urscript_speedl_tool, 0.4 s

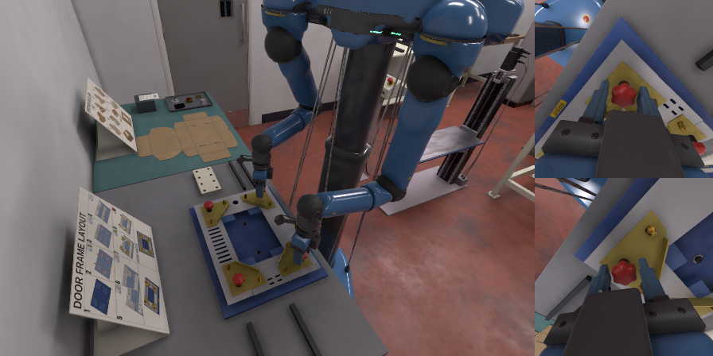R -3 789 862, 1 100 0, -18 0 -98, 46. L 136 789 552, 1 100 0, -56 0 -83, 46. Base. Camera 861, 2 64 77, 100 -3 0

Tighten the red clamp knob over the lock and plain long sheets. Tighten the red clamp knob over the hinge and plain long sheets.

speedl(in_tool([0.000, 0.001, 0.002, 0.00, -0.01, -1.80]), a=5) # right
rq_move(181) # right
speedl(in_tool([0.000, 0.001, 0.000, 0.00, -0.01, -1.78]), a=5) # left
rq_move(181) # left
set_base([0.000, 0.000, 0.000])
